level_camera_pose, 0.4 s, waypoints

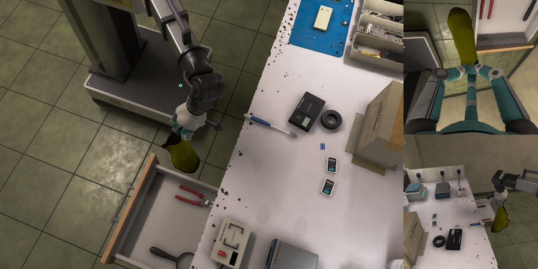R -67 951 399, -33 94 -11, -72 -32 -62, 0, tips 0 -10 145, 5 -2 142, -6 6 147. Camera 1242, 0 93 38, 100 0 0
R483738350467594489428468438000t500500500i500500500m500500500

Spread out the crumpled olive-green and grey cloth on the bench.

R483738350467594488428467438030t500523485i474490477m532479469
